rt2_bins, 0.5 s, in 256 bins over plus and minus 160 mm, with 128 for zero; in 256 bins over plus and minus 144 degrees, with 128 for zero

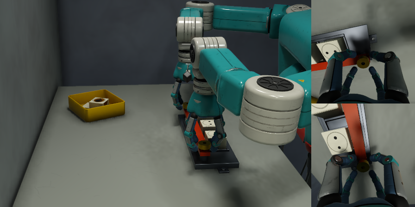R 404 -55 56, 0 -1 -100, 65 -76 0, 46, tips 0 -30 123, 29 0 123, 0 30 123, -30 0 123. L 373 211 56, 0 0 -100, -65 76 0, 46, tips 0 30 123, 30 0 123, 0 -30 123, -30 0 124. Base. Camera 448 1200 508, 4 -94 -34, -100 -4 0

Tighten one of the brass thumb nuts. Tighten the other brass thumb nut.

0 128 128 135 128 128 128 161 128 128 128 128 128 128 128 128 128 128 128 128 128 128 136 128 128 128 160 128 128 128 128 128 128 128 128 128 128 128 128 128 128 128
